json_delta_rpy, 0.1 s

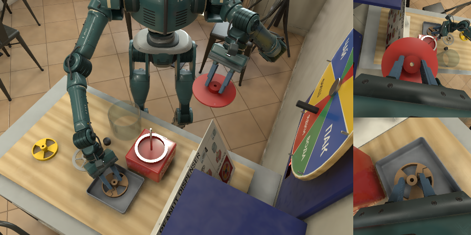R 692 -202 44, 47 43 -77, 68 -74 0, 37. L 522 146 402, 45 -34 -83, -60 -80 0, 39. Base. Camera 1078 -46 1037, -56 8 -82, 5 100 6

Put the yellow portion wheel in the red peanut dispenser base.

{"right": {"position": {"x": -4.4, "y": -3.2, "z": 8.3}}, "left": {"grip": 0.27}}
